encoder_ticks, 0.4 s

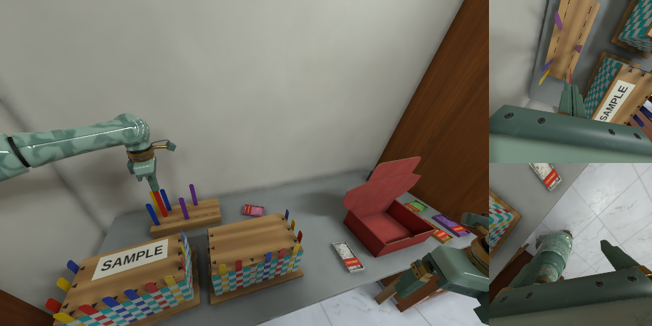R joints 114 68 -108 131 -117 103 -150, 357 -281 1037, 0 0 -100, 0 -100 0, 110. L joints 113 72 -110 95 127 -103 5, 458 447 1031, 0 0 -100, -76 -65 0, 0. Torso joints 352. Base. Camera 146 27 1409, 80 25 -55, 30 -95 0
3350,2825,824,3543,713,3219,339,110,3333,2863,799,3131,3493,870,2109,0,352,0,0,2048

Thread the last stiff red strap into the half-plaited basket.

3350,2825,823,3543,712,3218,339,110,3485,2847,748,3195,3616,759,2424,0,352,0,0,2048
